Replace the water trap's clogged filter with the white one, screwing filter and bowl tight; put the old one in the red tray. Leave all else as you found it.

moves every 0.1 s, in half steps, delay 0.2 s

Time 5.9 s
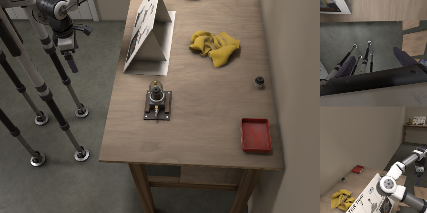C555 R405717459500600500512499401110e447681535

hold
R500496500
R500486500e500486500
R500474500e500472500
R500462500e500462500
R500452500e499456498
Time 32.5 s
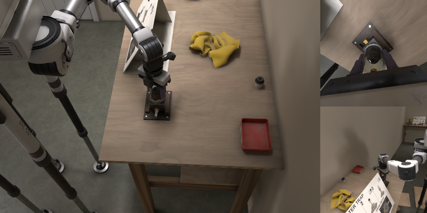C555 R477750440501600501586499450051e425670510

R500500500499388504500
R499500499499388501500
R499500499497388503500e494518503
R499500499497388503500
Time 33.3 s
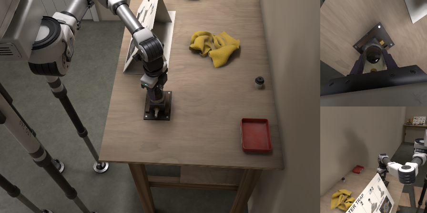C555 R477750440501600501532499595051e424676511

R499500499497388503500
R499500499499388501500e493524501
R499500499499396501510
R499500499497436500509
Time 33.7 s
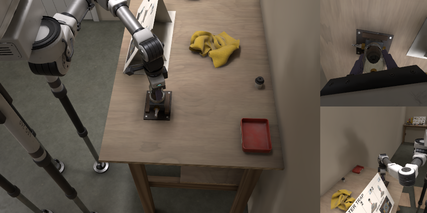C555 R477749440500600501451499587051e423680511

R499500499497478500500
hold
R499500499497500500500
hold
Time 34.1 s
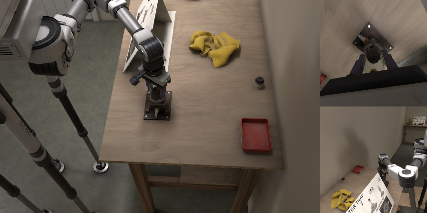C555 R477749440500600501422499562053e423681511

R500500500500508500500
R500500500500544500500
R500500500500582500500
R501500501500600500500
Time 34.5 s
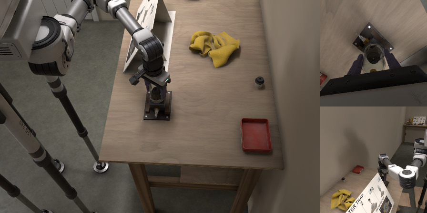C555 R477749440500600500423500564060e423681511

R501500499499604499500e500490500
R500498500499606499500
R500498500499606499500
R500500500500604500500
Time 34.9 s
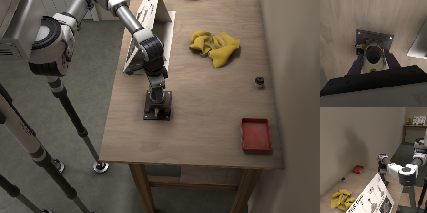C555 R477750440500600500490500600060e423677511

R500502500500604500500
R500500500499604499500e500492500
R500500500499604499500
R500500500500604500500
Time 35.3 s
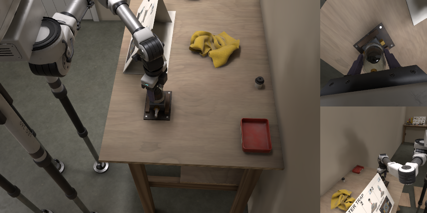C555 R477749440500600500564500577060e424674511

R500500500500604500500e500490500
R501500501499606499500
R500500500499606499500
R500498500500604500500
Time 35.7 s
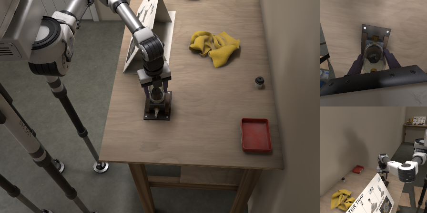C555 R477749440500600500598500520060e424672511

R500500500500604500500
R500500500499604499500
R499500501499604499500
R499500501500604500500
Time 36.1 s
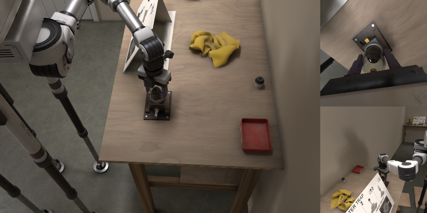C555 R477749440500600500577500436060e425669510

R500500500500604500500
R501500499499606499500
R500500500499606499500
R500500500500604497500
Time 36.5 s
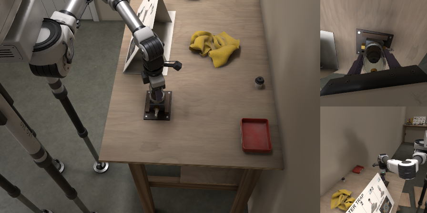C555 R477749440500600500510500400060e425667510

R500500500501596499500
R500500500500560500500
R500500500500522500500
R500500500500504500500
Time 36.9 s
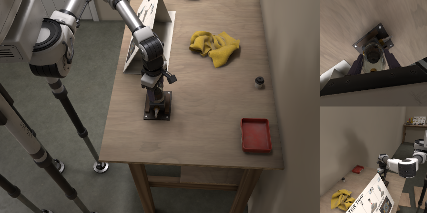C555 R477749440500600500441500419060e425665509

hold
R500500500500500500481
hold
hold
hold
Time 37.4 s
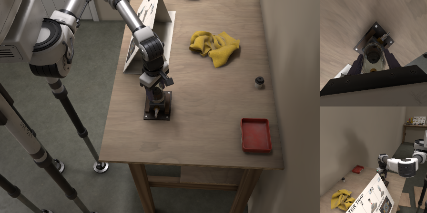C555 R477749440500600500438500422060e425665509

hold
hold
R500500500500492500500
R500500500500454500500
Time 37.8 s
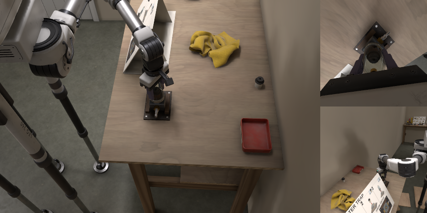C555 R477749440500600500438500422051e425665509

R500500500500414500500
R500500500500396503500
R500500500500392503500
R500500500500392503500e499510501
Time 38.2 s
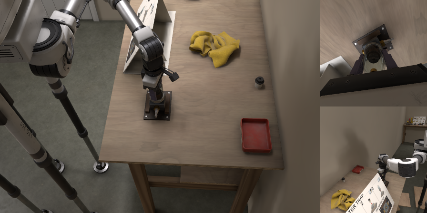C555 R477749440500600500476500403051e425665509

R500500500500392503500
R500500500500392503500
R500500500500392503500
R500500500500392503500e500510503
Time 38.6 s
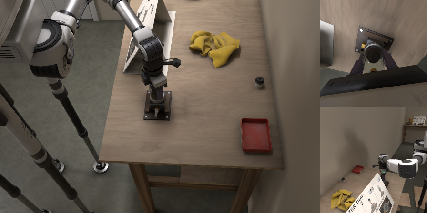C555 R477749440501600500554500416051e425667510

R500500500500392503500
R499500501499390504500
R499500501499390504500
R499500501499392504500e497512503
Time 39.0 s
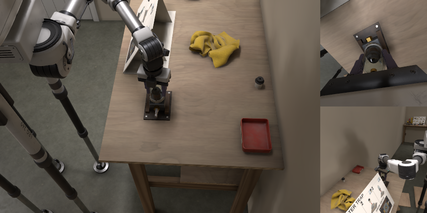C555 R477749440501600501598499481051e425668510

R497500500497392503500
R497500500497392503500
R497500500497392503500
R497500500497392503500e494514503
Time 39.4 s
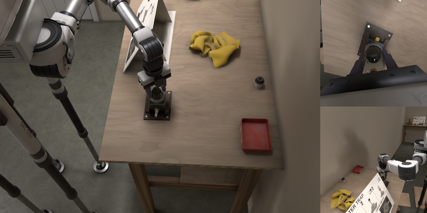C555 R477749440501600501581499558051e425669510

R499500499497392503500
R499500499497392503500
R499500499497392503500
R499500499497392503500e493516504
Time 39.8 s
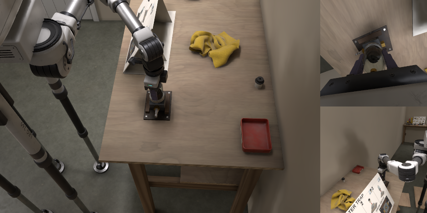C555 R477749440501600501514499599051e425671510

R499500499497390503500
R499500499499390501500
R499500499499396501500e497514503
R499496499497422500500
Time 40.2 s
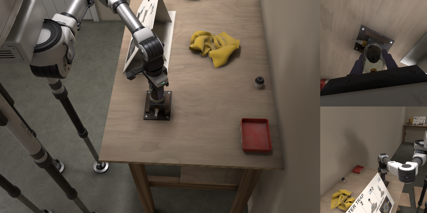C555 R477749440500600501437499578051e424673511

R499492499497452500500
R499492499499476501500
R500496500
hold
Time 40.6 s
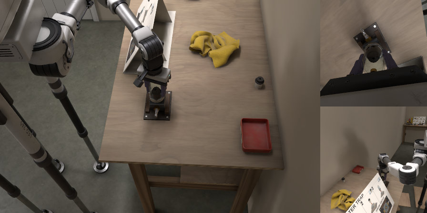C555 R477748440500600500407500537051e423675511

hold
R500482500501512499500
R500460500501524499500
R501436501500532500500
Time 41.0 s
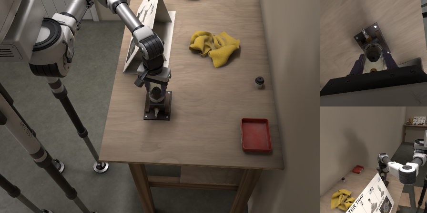C555 R477746440500600500408500539051e423674511

R503422497499538501500
R513430473500540500500
R524452445500538500500
R536478420500538500500
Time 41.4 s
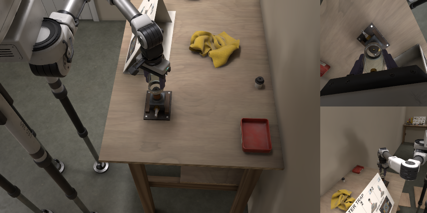C555 R478733439500600500419500559051e422668511

R543500404500540500500
R544514400500540500500e618516440
R542526405499538499500
R532556429499538499500
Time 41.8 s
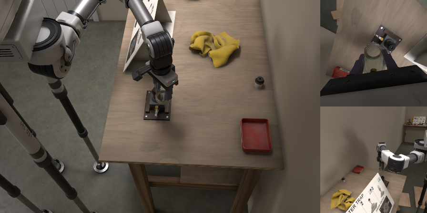C555 R486730421500600501440499580051e442664503

R519586456499540499500
R509602480499540499500
R501602493499538499500
R499588499499538499500
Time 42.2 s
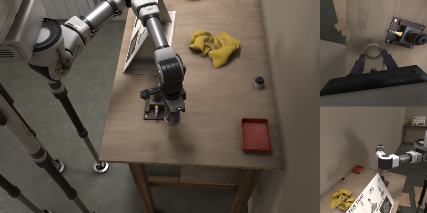C555 R492744408500600500467500594051e460672491

R499566501500538500500
R499544501500530500500
R499528501500522500500
R500514500499512499500
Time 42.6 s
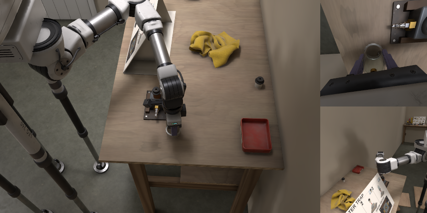C555 R492762407500600500496500600051e463682489

R500504500
hold
hold
R500502500499500501517
hold
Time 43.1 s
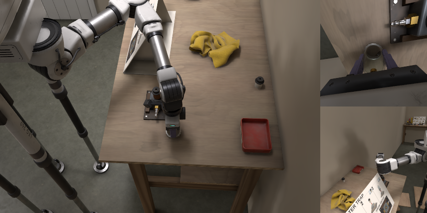C555 R492763407501600500502500600051e462682489

hold
hold
hold
R500500500
R500492500500506500500
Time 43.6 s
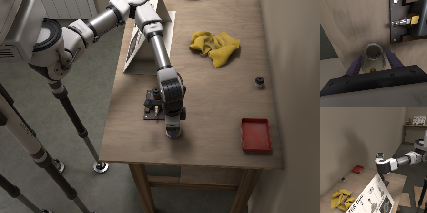C555 R492764407500600500502500600068e462682489

R500478500500516500500
R500454500500526500500
R501430501500534500500
R500414503500540500500e489454508
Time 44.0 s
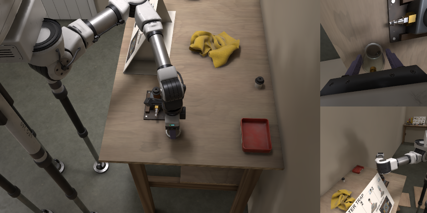C555 R492762407500600500508500600068e462681490

R499406504500540500500e486454508
R490418524500538500494e467460524
R476446555500538500500
R464474580500540500488
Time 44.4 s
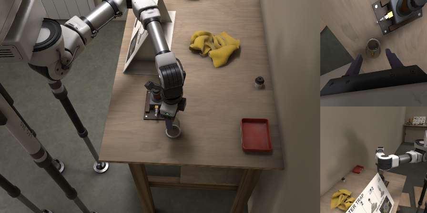C555 R492744408500600500535500594068e460671491

R460490590500540500500
R458498592500538500494
R460500590500538500500
R467510575500540500493
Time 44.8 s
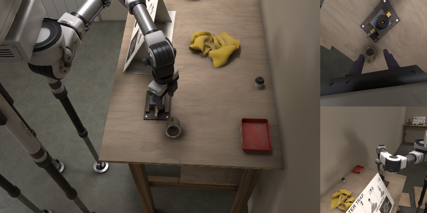C555 R485736423501600500561500579056e443667502

R479528549501540501500
R489540525501534501497
R497538508500526500500
R499526501500516500500
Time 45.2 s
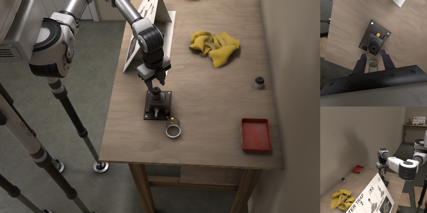C555 R478739439500600500581500558043e424669510

R500512500500508500500
hold
hold
hold
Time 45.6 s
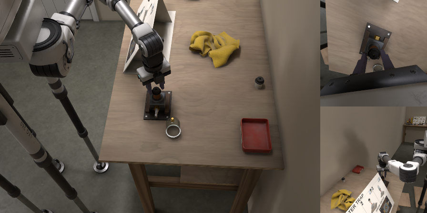C555 R477745440500600500589500547040e423672511

hold
R500500500500500500474
hold
hold
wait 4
